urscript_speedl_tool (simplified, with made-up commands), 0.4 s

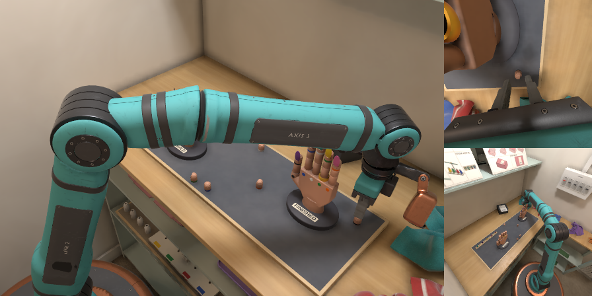R 320 683 574, 0 100 0, 59 0 81, 31. Camera 1604, 0 66 75, 100 0 0

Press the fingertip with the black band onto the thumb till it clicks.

speedl(in_tool([-0.001, 0.000, 0.001, 0.00, 0.01, 0.00]), a=5)
rq_move(184)
